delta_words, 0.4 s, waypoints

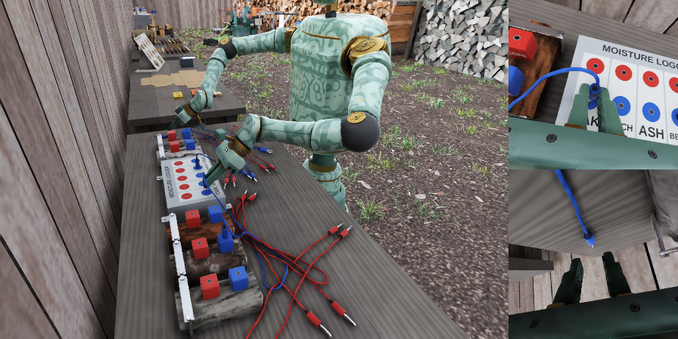R -375 519 1241, -77 63 9, -11 1 -99, 28. L -135 475 732, -68 69 -24, -34 0 94, 12. Base. Camera 578, 0 51 86, 100 0 0

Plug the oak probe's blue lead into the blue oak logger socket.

R right 0 L down 4 tipaway 0 close 12 B500500500
